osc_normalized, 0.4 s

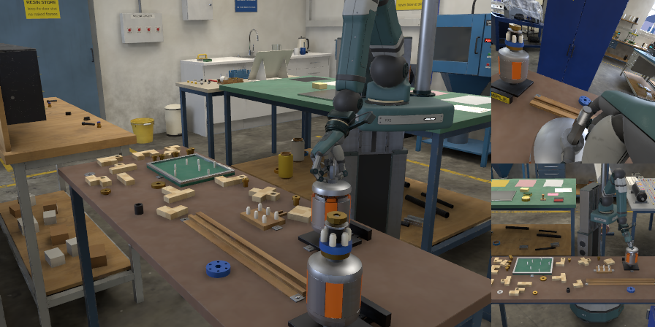R 424 -270 169, 37 14 -92, 38 -92 2, 14, tips 16 26 107, 17 66 108, 6 45 63. Base. Camera 1526 -570 569, -95 7 -29, 8 100 -2

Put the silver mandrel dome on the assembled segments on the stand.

[0.000, 0.001, -0.082, 0.000, 0.000, 0.000, 1.00, 0.000, 0.000, 0.000, 0.000, 0.000, 0.000, 0.000, 0.000, 0.000, 0.000, 0.000, 0.000]
